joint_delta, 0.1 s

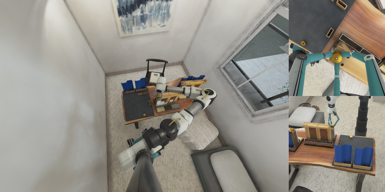R joints 73 88 -89 130 78 -78 148, 386 -424 1009, 0 0 -100, -25 -97 0, 23, tips 0 -19 199, 15 10 199, -15 9 198. Torso joints 509. Base. Camera 27 -43 2014, 39 -22 -89, -50 -86 0

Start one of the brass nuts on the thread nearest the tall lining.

R491499507500499501681487t500499500i501500500m499500500 B500500500
